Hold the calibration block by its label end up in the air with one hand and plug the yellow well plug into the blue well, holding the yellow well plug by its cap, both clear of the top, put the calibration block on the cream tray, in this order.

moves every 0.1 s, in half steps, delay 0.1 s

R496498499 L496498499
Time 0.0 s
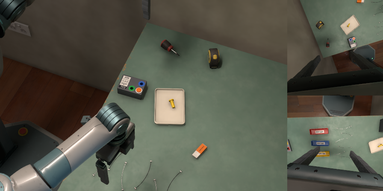C558 R480838401500600500552500586128e411781353 L511816545500600500448500414128e452773602

L501508488500504500500
L504524472500510500460e515496487
L512546447499518498460e528494476
R498498500 L517566426499524498460e536494469
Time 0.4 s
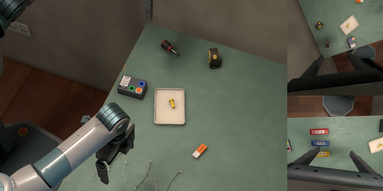C558 R480838402500600500552500586128e411781353 L511818543500600500446500416088e453772602

L524582409497530497460e545486459
L525590403497532497477e550488452
L525594401495534497500e554486445
L525596403495534497500e555492443
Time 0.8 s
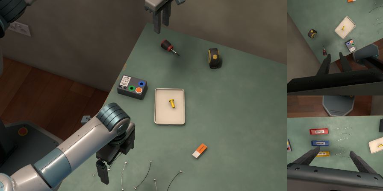C558 R480838402500600500552500586128e411781353 L515831529500600499433500426036e459771596

L524598405495534497500e557506440
L524600409495534497500e559510434
L523602411495534495500
L523604413495534495500
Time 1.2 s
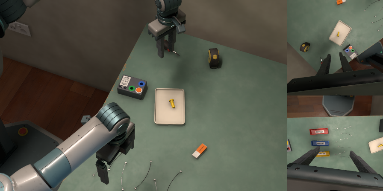C558 R480838402500600500552500586128e411781353 L520848514501600497420499440036e468770586

L521608419495534495500
L520612425495534497500
L517612436497532497500
L514606450497530497500e540530435
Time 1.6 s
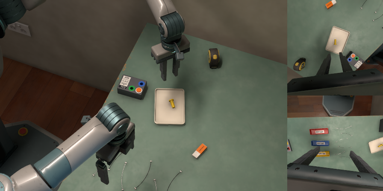C558 R480838402500600500552500586128e411781353 L523866501501600495410499457036e477774575

L508590465497524495500e530530450
L505570481497518495500
L500546490497512497500
L499522496499506498500
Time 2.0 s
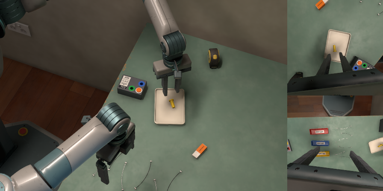C558 R480838402500600500552500586128e411781353 L525881495502600493405500469036e482778566

L499506498
hold
hold
hold
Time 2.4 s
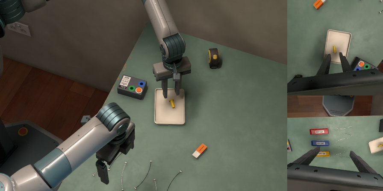C558 R480838402500600500552500586128e411781353 L525883495502600493404500471036e482780565

hold
L496496501
L496494501
hold
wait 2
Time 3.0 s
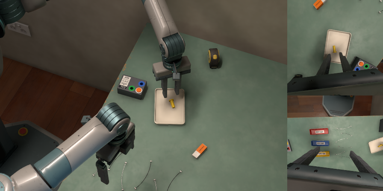C558 R480838402500600500552500586128e411781353 L525883495502600493404500471036e482780566

L496498499
L499508498
L499522498
L499534498
L499538498
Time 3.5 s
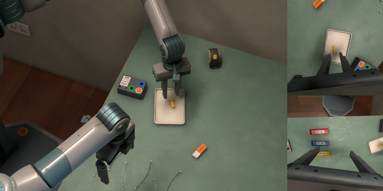C558 R480838402500600500552500586128e411781353 L525885495502600493404500471036e483780565

L499536498
L499530498
L498520500
L498512500
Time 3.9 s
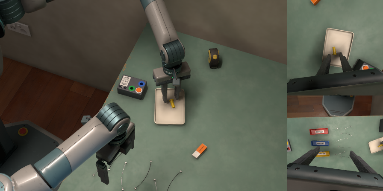C558 R480838402500600500552500586128e411781353 L525891495502600493404500471036e484783563

L498504500498502500500
hold
hold
hold
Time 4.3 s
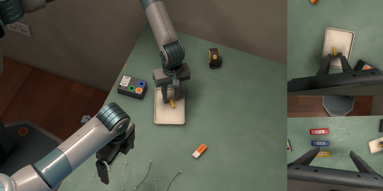C558 R480838402500600500552500586128e411781353 L525893495502600492404500471036e484784563

hold
L496498499500500500464
hold
hold
hold
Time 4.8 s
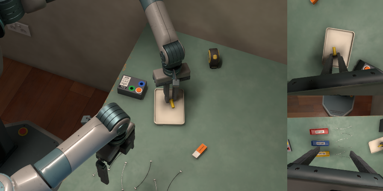C558 R480838402500600500552500586128e411781353 L525893495502600492404500471019e484784563

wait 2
R497502505500502500500 L491476494502498500500e502488492
R496506509500504500500 L480454487500496500500e500476498
R494512517500506500500 L454434469500492500500
R491516520502508500460 L427432452500486500500
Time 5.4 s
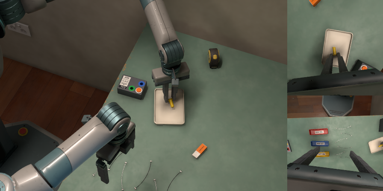C558 R480839403500600500553500585128e412781353 L524889493502600492405500470019e483783564

R492518527502508500460 L404444436502482500500
R492520527502510500460 L394458428502480500500
R494522527502510500460 L389474422500480500500e518482457
R494522527502510500460 L387486422500480500500e523488446
